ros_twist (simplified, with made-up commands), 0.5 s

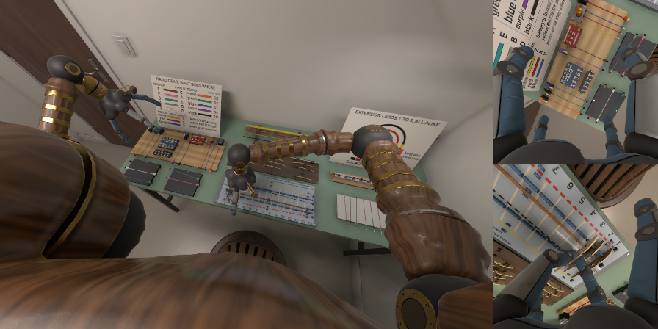R 391 124 882, 0 0 -100, -2 100 0, 0, tips 0 -9 179, 131 0 168, 0 9 180, -132 0 168. L 520 633 1063, 21 -27 -94, -37 -91 18, 195, tips 0 110 179, 110 0 179, 0 -110 179, -110 0 179. Base. Camera 100 21 1635, 48 12 -87, 25 -97 0

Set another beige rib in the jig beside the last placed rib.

right_twist: {linear: {x: -0.001, y: 0.000, z: -0.038}, angular: {x: 0.04, y: 0.02, z: 0.00}}
right_gripper: {position: 0.000}
right_thumb: {thumb_x: 0.000, thumb_y: 0.000, thumb_z: 0.000}
right_index: {index_x: 0.000, index_y: 0.000, index_z: 0.000}
right_middle: {middle_x: 0.000, middle_y: 0.000, middle_z: 0.000}
right_ring: {ring_x: 0.000, ring_y: 0.000, ring_z: 0.000}
left_twist: {linear: {x: 0.000, y: 0.000, z: 0.000}, angular: {x: 0.00, y: 0.00, z: 0.00}}
left_gripper: {position: 0.195}
left_thumb: {thumb_x: 0.000, thumb_y: 0.000, thumb_z: 0.000}
left_index: {index_x: 0.000, index_y: 0.000, index_z: 0.000}
left_middle: {middle_x: 0.000, middle_y: 0.000, middle_z: 0.000}
left_ring: {ring_x: 0.000, ring_y: 0.000, ring_z: 0.000}
cmd_vel: {linear: {x: 0.000, y: 0.000}, angular: {z: 0.000}}
